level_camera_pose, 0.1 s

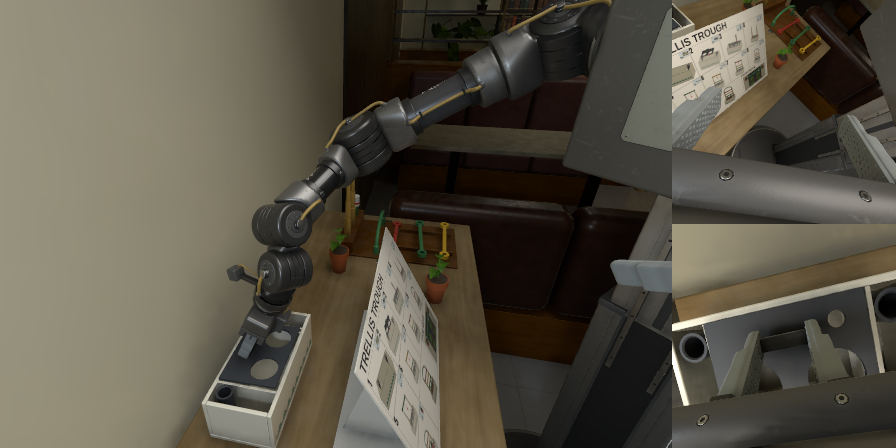R -171 578 551, -40 91 7, 21 2 98, 39. L 306 178 280, -11 54 83, 92 -25 29, 110. Camera 695, 0 49 87, 100 0 0
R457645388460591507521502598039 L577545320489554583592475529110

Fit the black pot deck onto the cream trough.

R457645388460591507521502598030
